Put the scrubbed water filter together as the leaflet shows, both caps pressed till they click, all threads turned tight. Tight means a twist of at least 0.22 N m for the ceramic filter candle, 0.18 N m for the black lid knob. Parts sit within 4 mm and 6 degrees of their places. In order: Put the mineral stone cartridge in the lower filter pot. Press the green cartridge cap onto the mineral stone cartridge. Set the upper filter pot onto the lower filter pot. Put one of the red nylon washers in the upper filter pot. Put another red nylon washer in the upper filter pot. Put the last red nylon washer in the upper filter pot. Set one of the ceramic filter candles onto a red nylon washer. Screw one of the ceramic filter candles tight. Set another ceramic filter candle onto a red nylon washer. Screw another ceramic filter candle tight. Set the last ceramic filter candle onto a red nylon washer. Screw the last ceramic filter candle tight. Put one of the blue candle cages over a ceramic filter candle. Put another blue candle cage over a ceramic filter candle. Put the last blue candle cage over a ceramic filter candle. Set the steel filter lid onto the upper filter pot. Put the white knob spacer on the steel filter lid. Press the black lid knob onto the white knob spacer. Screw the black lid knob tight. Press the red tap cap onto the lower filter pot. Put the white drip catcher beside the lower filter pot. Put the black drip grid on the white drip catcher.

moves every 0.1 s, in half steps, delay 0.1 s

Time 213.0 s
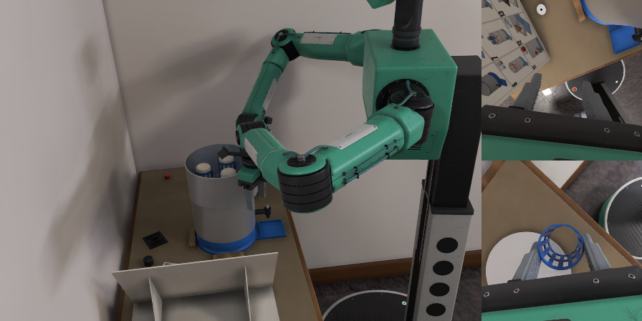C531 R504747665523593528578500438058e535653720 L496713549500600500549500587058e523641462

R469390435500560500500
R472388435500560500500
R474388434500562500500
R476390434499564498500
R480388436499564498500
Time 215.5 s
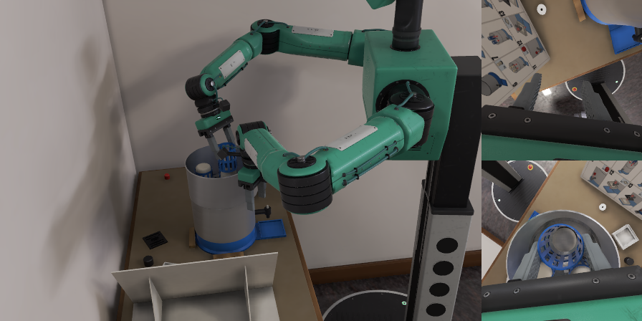C531 R478697589529593476436500424058e515633680 L496713549500600501549500587058e523641462

R503562503
R503562503
R504560502
R504556502
R503546503501500502500
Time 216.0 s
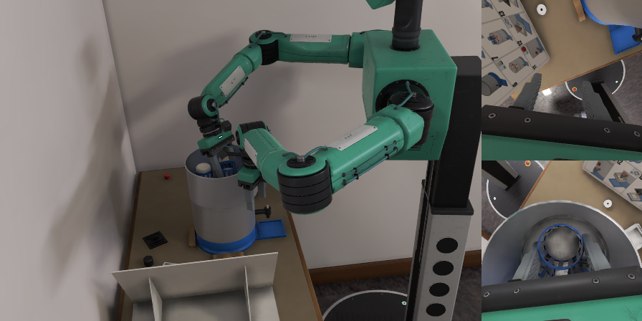C531 R478715589529592475436500424058e514643679 L496713549500600500549500587058e523641462

R503534503
R501518502
hold
hold
hold
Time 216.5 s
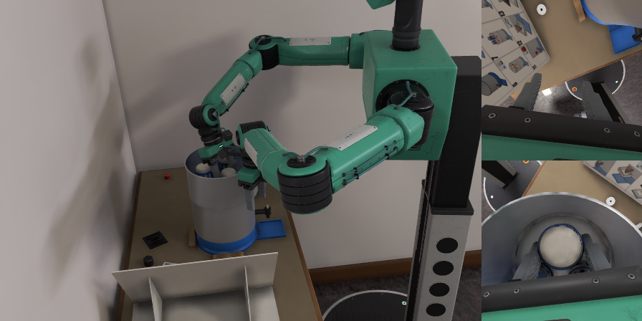C531 R478720589529593476436500424058e513646678 L496713549500600500549500587058e523641462

R504500502500500500510
hold
hold
R503498503
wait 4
R503496503
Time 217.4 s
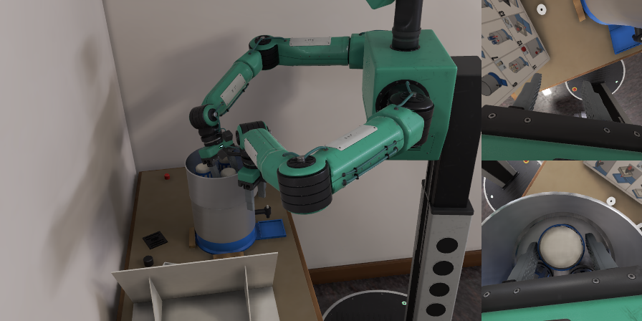C531 R478720589529593476436500424068e514646678 L496713549500600500549500587058e523641462

hold
R503498503
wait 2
R503476503e497486497
R503452503e501470502
R503440503
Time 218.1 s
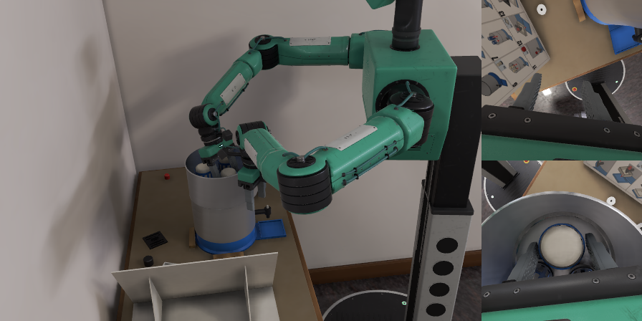C531 R478717590529593476436500424068e514642679 L496713549500600501549500587058e523641462

R505442509501500502460
R503442529503498503500
R503444554504498505500
R505450587504498505500
R508460616505498506500
